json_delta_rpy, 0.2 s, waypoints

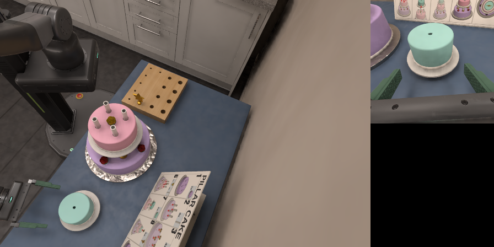R 80 -616 57, 88 -15 -46, -17 -99 0, 110. Base. Camera 427 -753 869, 14 46 -88, 99 -9 11

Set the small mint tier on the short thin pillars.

{"arm": {"position": {"x": 12.5, "y": -2.2, "z": -1.6}}, "base": {"forward": 0.1, "left": 0.2, "turn_left": 0.0}}
